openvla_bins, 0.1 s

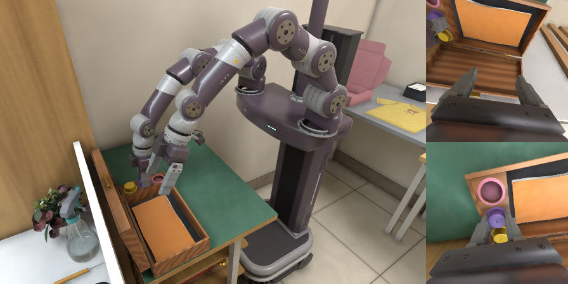R -253 141 950, -12 86 49, 51 48 -71, 34. L -148 102 703, -41 86 29, 51 48 -71, 85. Base. Camera 710, 1 -84 -55

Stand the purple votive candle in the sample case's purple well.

128 128 128 128 128 128 134 128 128 128 128 128 128 230 128 128 128
